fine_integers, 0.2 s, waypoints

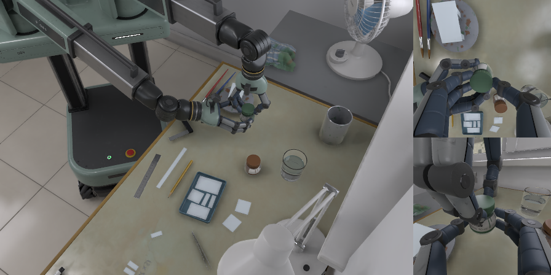R 547 462 80, 13 96 -26, 99 -13 0, 40, tips 0 -29 145, 12 28 146, -12 29 146. L 548 468 117, 0 1 -100, 60 80 0, 30, tips 0 24 145, 12 -23 147, -12 -23 146. Camera 1259 185 1018, -57 12 -81, 22 97 -1
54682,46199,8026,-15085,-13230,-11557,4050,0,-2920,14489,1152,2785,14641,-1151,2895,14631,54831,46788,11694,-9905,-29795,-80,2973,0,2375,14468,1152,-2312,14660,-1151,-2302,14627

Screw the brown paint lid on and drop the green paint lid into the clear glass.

54670,46194,8019,-15082,-13233,-11552,2468,0,380,13089,1151,185,13740,-1152,195,13731,54839,46805,11719,-9913,-29800,-87,1475,0,-715,12916,1152,373,13571,-1151,176,13630
